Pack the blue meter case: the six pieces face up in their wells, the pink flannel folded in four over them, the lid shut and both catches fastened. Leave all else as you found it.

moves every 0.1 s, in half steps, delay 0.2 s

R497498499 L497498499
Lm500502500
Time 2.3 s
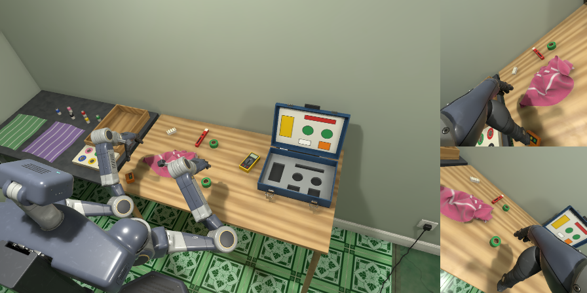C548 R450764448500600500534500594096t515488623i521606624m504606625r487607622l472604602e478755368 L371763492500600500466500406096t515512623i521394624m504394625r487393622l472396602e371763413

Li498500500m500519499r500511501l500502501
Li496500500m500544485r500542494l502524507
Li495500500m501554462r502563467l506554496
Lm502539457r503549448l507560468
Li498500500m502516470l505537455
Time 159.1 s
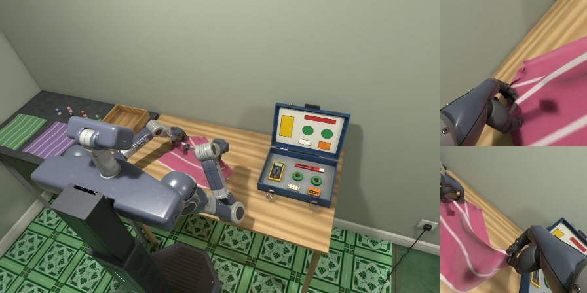C548 R474763475505599513530486595000t515535624i524547625m507548625r490543556l478542551e486782411 L414809543500600501437501423033t515478624i524431625m506431625r490460566l478461560e334777480

Lt500496500i500505500m500504500
Lt500495500i500505500m500504500
Lt500495500i500506500m500504500
Lt500495500i500506500m500504501
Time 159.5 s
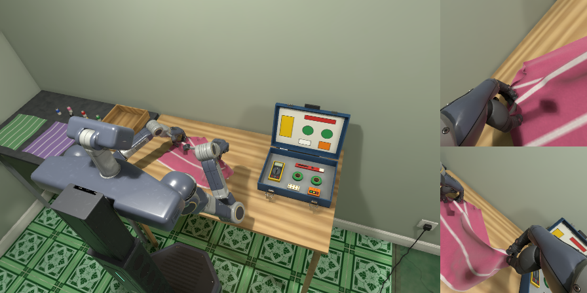C548 R474763475505599513530486595000t515535624i524547625m507548625r490543556l478542551e486782411 L414809543500600501437501423024t515475624i524436626m506436625r490460566l478461560e334777480

Lt500495500i500506500m500504501
Lt500495500i500506500m500505500
Lt500495500i500506500m500506500
Lt500495500i500507500m500505500
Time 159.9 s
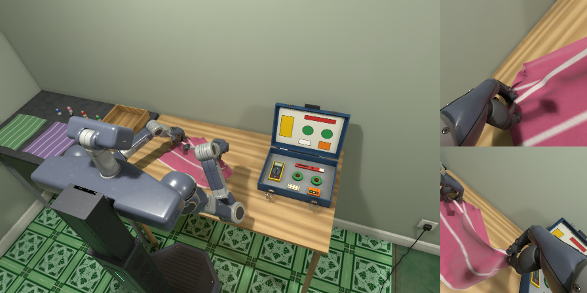C548 R474763475505599513530486595000t515535624i524547625m507548625r490543556l478542551e486782411 L414809543500600501437501423012t515470624i524443626m506442626r490460566l478461560e334777480

Lt500495500i499507499m500505500
Lt500494500i499506499m500505500
Lt500494500m500505500
Lt501493498i499504499m500503499
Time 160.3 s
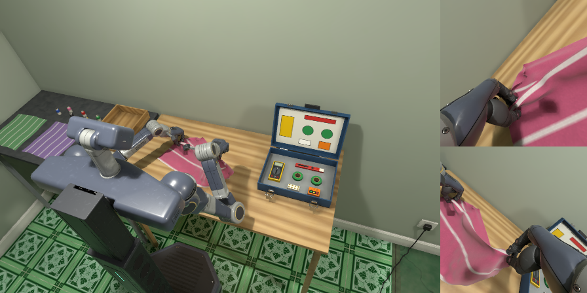C548 R474763475505599513530486595000t515535624i524547625m507548625r490543556l478542551e486782411 L414809543500600501437501423001t515465625i524450626m506448626r490460566l478461560e334777480

Lt502481493i497510496m499509495r500500498l501499498
Lt503470487i495516493m498514492r500500497
Lt504466484i494516492m498515491r500500497l501500497
Lt504466485r500500497l501500497
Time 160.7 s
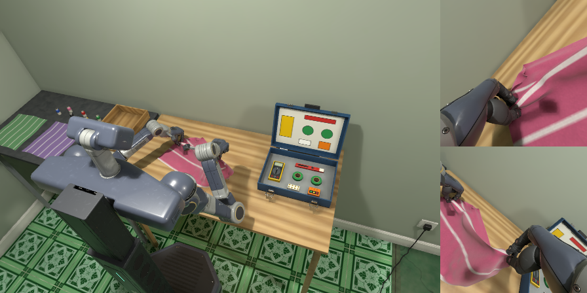C548 R474763475505599513530486595000t515535624i524547625m507548625r490543556l478542551e486782411 L414809543500600501437501423000t515465625i524452625m507450625r490460565l479461559e334777480

Lr500500497
Lt504467485r500500497l500500498
Li494515493r500500497l500500498
Ll500500498
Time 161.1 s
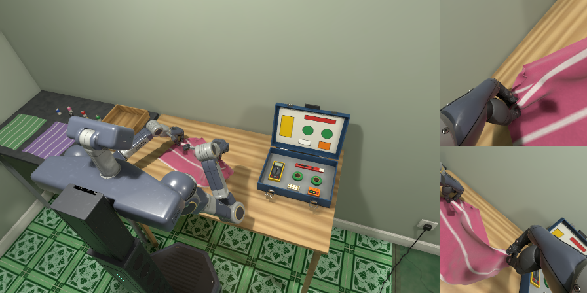C548 R474763475505599513530486595000t515535624i524547625m507548625r490543556l478542551e486782411 L414809543500600501437501423000t515464625i524452625m506451625r490460561l479460555e334777480

Lr500499497l500499498
L495492498l500499498
L488472496500496500500
L481448495503494497500r500499499l500499499
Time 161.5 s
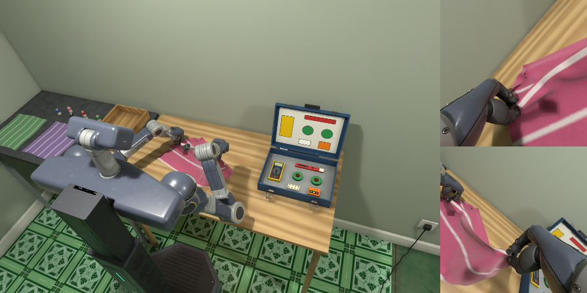C548 R474763475505599513530486595000t515535624i524547625m507548625r490543556l478542551e486782411 L414809543500600501437500423000t515464625i526453625m506451625r490460558l479460553e334777480

L475430491503494497500l500499499
L470424489504492499500r500499499
L464426486504492499500r499499499e480486508
L460432480504492499500i493513494r499498499e476488505
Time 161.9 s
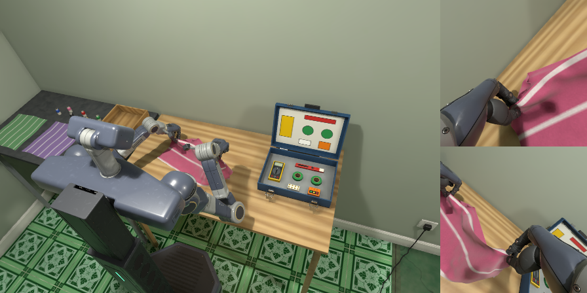C548 R474763475505599513530486595000t515535624i524547625m507548625r490543556l478542551e486782411 L410797541502600502440503420000t515464625i526453625m506450625r490459557l478458551e331776481

L455434475504492499500e477492501
L454438471503492497500e477494496
L451442468501492497500i494514493
L447446465502492499500
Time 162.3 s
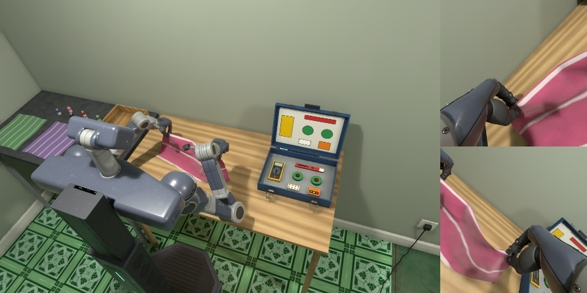C548 R474763475505599513530486595000t515535624i524547625m507548625r490543556l478542551e486782412 L401782537503600506445507417000t514464625i524452625m506451625r490457556l478458551e325774480

L447448463504494499500
L446456457504494499500
L446464451504492499500i493513494
L447474444501492497500
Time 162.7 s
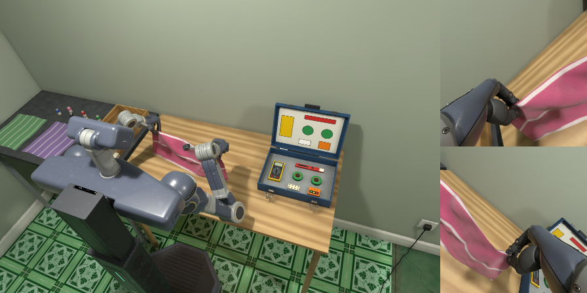C548 R474763475505599513530486595000t515535624i524547625m507548625r490543556l478542551e486782411 L389771530505599509450510414000t514464625i526453625m506450625r490457556l478458551e320774477

L448482441501492497500e477514464
L456488449502494499500i494514493
L469492461502496499500
L482496477
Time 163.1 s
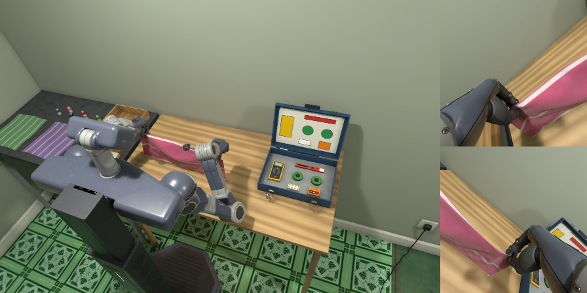C548 R474763475505599513530486595000t515535624i524547625m507548625r490543556l478542551e486782411 L378765518506599512456514411000t514464625i524453625m506451625r490457556l478458551e316778469

L492500490
L499500496
hold
hold
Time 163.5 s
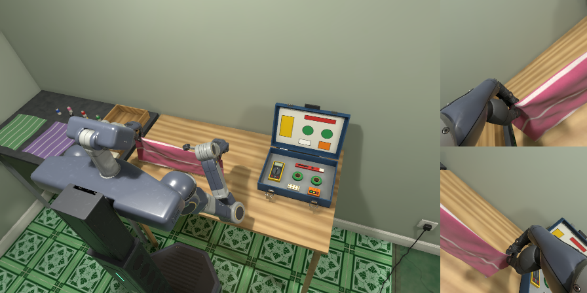C548 R474763475505599513530486595000t515535624i524547625m507548625r490543556l478542551e486782411 L374765514506599513457514411000t514464625i525453625m506450625r490457556l478458551e315779467

hold
hold
L499498498500498500500
hold
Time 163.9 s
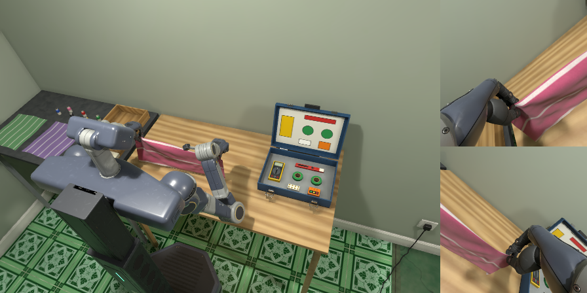C548 R474763475505599513530486595000t515535624i524547625m507548625r490543556l478542551e486782411 L374765514506599513457514411000t514464625i525453625m506450625r490457556l478458551e315779467

hold
hold
hold
hold
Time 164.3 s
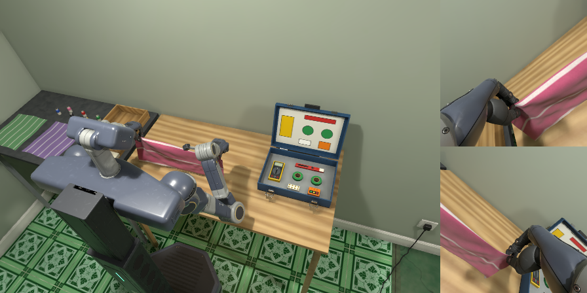C548 R474763475505599513530486595000t515535624i524547625m507548625r490543556l478542551e486782411 L374765514506599513458514410000t514464625i525453625m506450625r490457556l478458551e315779467

hold
hold
hold
hold
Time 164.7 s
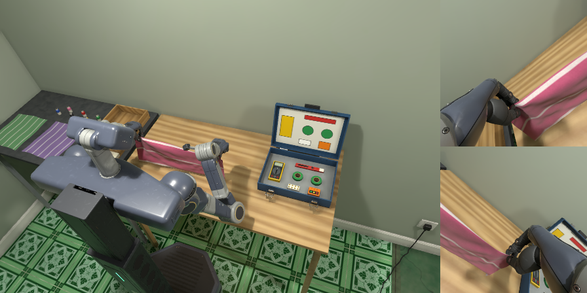C548 R474763475505599513530486595000t515535624i524547625m507548625r490543556l478542551e486782411 L374765514506599513458514410000t514464625i525453625m506450625r490457556l478458551e315779467

hold
hold
hold
hold
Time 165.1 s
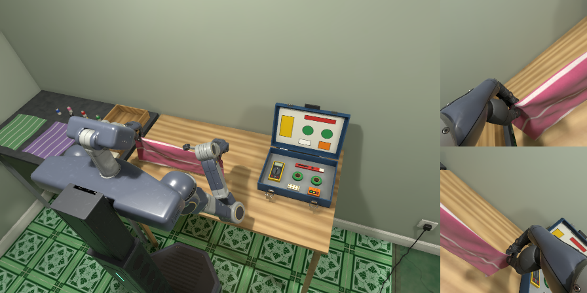C548 R474763475505599513530486595000t515535624i524547625m507548625r490543556l478542551e486782411 L374765514506599513458514410000t514464625i525453625m506450625r490457556l478458551e315779467

hold
hold
hold
R507500517 L507500519
R516500539 L516500539
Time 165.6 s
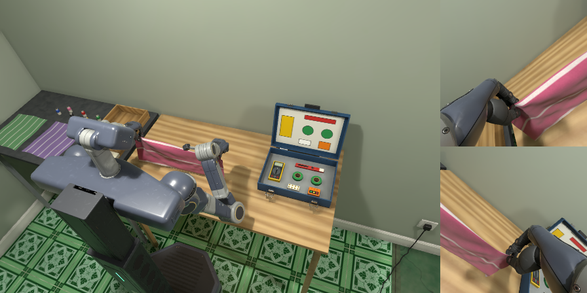C548 R474763475505599513530486595000t515535624i524547625m507548625r490543556l478542551e486782411 L374765514506599513458514410000t514464625i525453625m506450625r490457556l478458551e315779467

R525502561 L524502559
R530504574 L530502574
R531502578 L531502578e510472541
R531502578 L531502578
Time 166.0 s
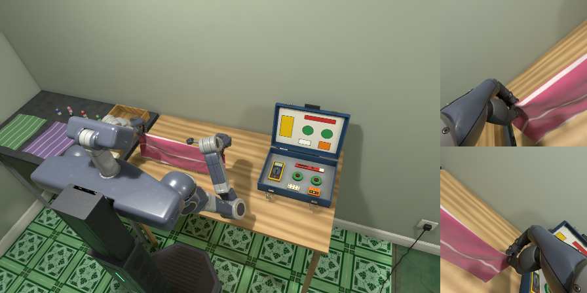C548 R479764488504599512530487595000t515535624i524547625m507548625r490543556l478542551e488779416 L379765527506599512458513410000t514464625i525453625m506450625r490457556l478458551e317775474

R529502579 L532500580
R530502581e514472531 L532500580
R531502578 L530502576
R528502571 L528502571
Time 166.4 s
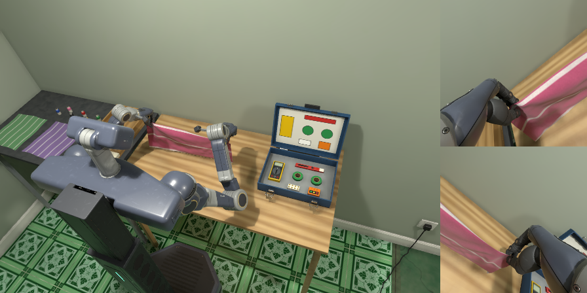C548 R486764506504599512530487595000t515535624i524547625m507548625r490543556l478542551e491773423 L387766545506599512458513410000t514464625i525453625m506450625r490457556l478458551e321769483

R522502554 L522500556
R515500537 L515498537
R507498517 L505498517
hold
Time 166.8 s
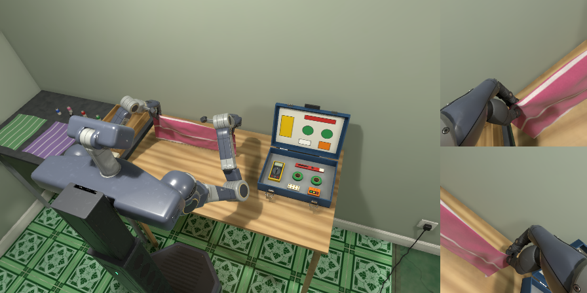C548 R491765519504599512530487595000t515535624i524547625m507548625r490543556l478542551e492768429 L392767558506599512458513410000t514464625i525453625m506450625r490457556l478458551e326764489

hold
hold
hold
hold
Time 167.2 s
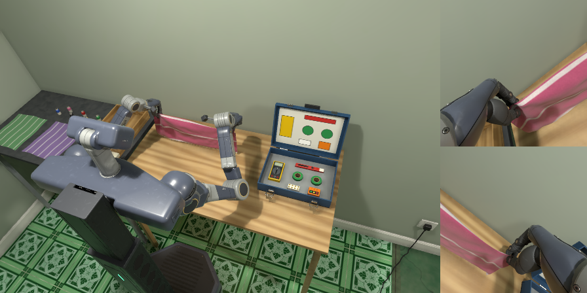C548 R491765519505599513530486595000t515535624i524547625m507548625r490543556l478542551e492768429 L392767558506599513458514410000t514464625i525453625m506450625r490457556l478458551e326764489

L501498497
hold
R499500498 L499500496
R497518493496500501500 L497516493496500501500e495500498
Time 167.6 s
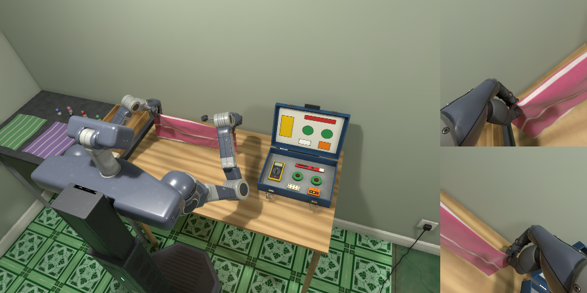C548 R491765519505599513530486595000t515535624i524547625m507548625r490543556l478542551e492768429 L392767558506599513458514410000t514464625i525453625m506450625r490457556l478458551e326764489

R494540485491500504500 L495536487491500504500
R489552468484500504500 L488548470487500505500
R482554449481500506500 L483552451482500509500
R475552439479500506500 L478550440480500510500
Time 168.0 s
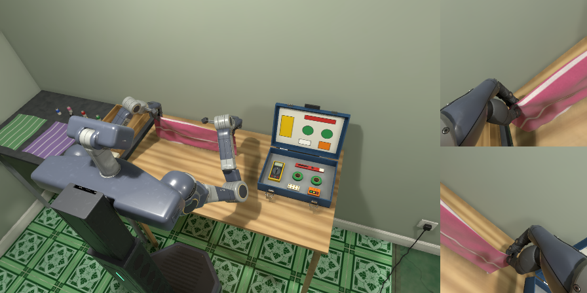C548 R490773516502600506530494595000t515535624i524547625m507548625r490543556l478542551e490772427 L390774555504600507458507410000t514464625i525453625m506450625r490457556l478458551e325766487

R473550433477500507500e493524471 L475548437480500510500
R475552432479500506500 L475548437482500509500
R475552432483500507500 L475548437483500507500
R473552433487500505500 L476548434485502506500e486528460
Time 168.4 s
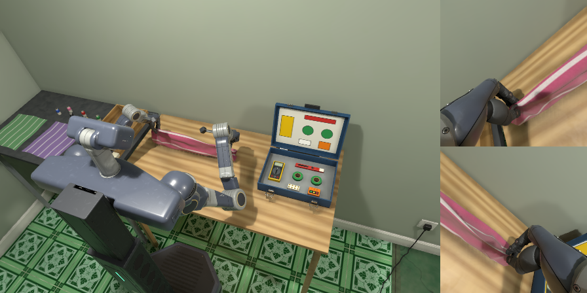C548 R484785501498599490530510595000t515535624i524548625m507548625r490543556l478542551e487778420 L385785541496600493458492410000t514464625i525453625m506450625r490457556l478458551e323772480

R473552433486500503500 L474546435488502507500
R474550435486500503500m498486492 L475546437488500507500
R478550440487500505500 L476548441487500505500
R481546447491500504500 L479546448489500504500
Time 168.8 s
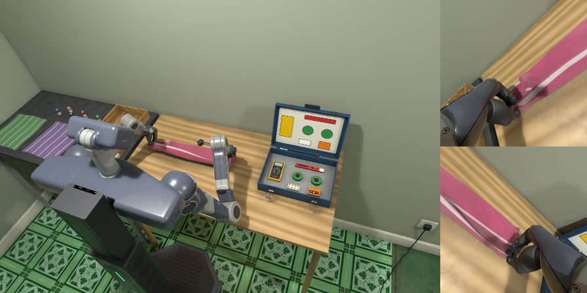C548 R478796486494598480530520593000t515535624i524548625m506548625r490543556l478542551e480786409 L379796527492598483458481411000t514464625i525453625m506450625r490457556l478458551e320780470

R483540457 L483540457493500505500
R486534465496500500500 L488536466
R488528470 L491530473498500501500e500516463
R493518481 L496518484498500501500
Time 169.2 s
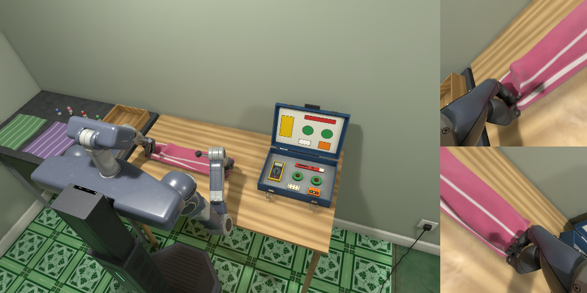C548 R474805476493597476529525592000t515535624i524548625m506548625r490543556l478542551e470792400 L376805517489597478458475413000t514464625i525453625m506450625r490457556l478458551e321786458

R497506493 L498506494
hold
L499500498
hold
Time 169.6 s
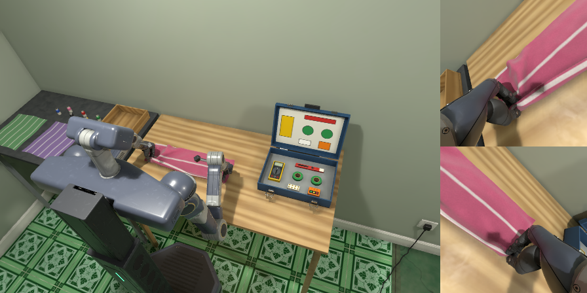C548 R473808474493597475529526592000t515535624i524548625m506548625r490543556l478542551e467793398 L375808515489597477458474413000t514464625i525453625m506451625r490457556l478458551e321787455

hold
hold
R500500496 L498500494
R499500492t503525490i496490495m499491494r500500501l500499501 L496500491t504473488i495510495m499510493r500501501l500500501
R496500491t501511496i499502499m500503498r500498504l500500503 L495498487t502489495i498497499m500498497r500501502
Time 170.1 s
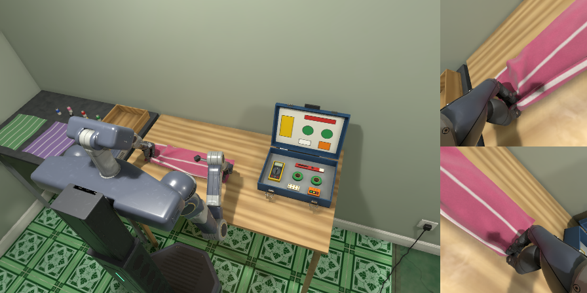C548 R474808474493597475529526592000t515535624i524548625m506548625r490543556l478542551e467793398 L375808515489597477458474413000t514464625i525453625m506451625r490457556l478458551e321787455

R497500493t500496500i501513501m500514500r500498508l501498506 L494498485t501504499i500487501m502487500r500502505l501503505
R497498493t499492501i501511500m499515501r500499504l500499504 L495500487t502510500i501486501m503485501r500502509l501502505
R497498493t499489501i501515500m500514501r500500502 L496500491t501513501i500485500m502487501
Rt500494501i500508500m500506501r500500502l500500502 L498498494t500507501i500493500m501495501l500500502
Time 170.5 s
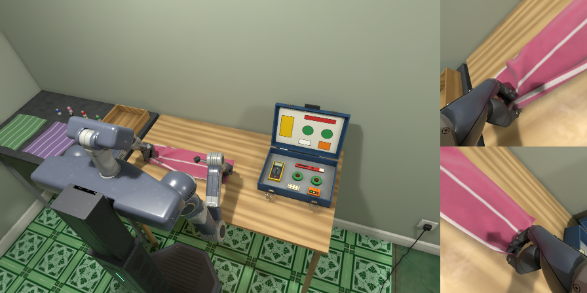C548 R473808472493597475529526592010t515534624i524558625m506560625r490541563l478540556e465794397 L374808512489597477458474413010t515466624i524441626m506439625r490459561l478461555e322789452

Ri500504500 Ll500500502
Rr500500502 Lt500499500
Rt500501500r500500502 L499500498i500501500l501500502
Rr500499501l501499501
R498490494t500494500i500507500m500508500r500499501 L496492491t500507500i500493500m500493500
